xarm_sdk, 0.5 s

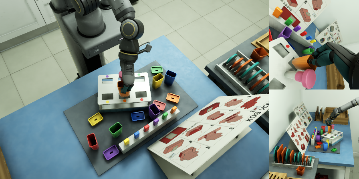R 506 -79 175, -13 -23 -97, 87 -49 0, 0, tips 13 34 104, 18 45 105, 4 45 105. Base. Camera 817 -258 785, -40 29 -87, 56 83 2
arm.set_servo_cartesian([505.8, -79.2, 174.7, 180.0, 15.1, 60.6])
arm.set_gripper_position(0)
arm.move_thumb(12.5, 34.4, 104.4)
arm.move_index(17.7, 45.4, 105.1)
arm.move_middle(3.7, 45.1, 105.2)
base.move(0.0, 0.0, 0.0)

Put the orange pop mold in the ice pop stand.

arm.set_servo_cartesian([504.5, -80.0, 153.7, 180.3, 15.4, 61.1])
arm.move_thumb(12.9, 46.5, 99.7)
arm.move_index(17.5, 37.8, 102.2)
arm.move_middle(3.9, 39.5, 102.5)
base.move(-0.1, 0.0, 0.0)
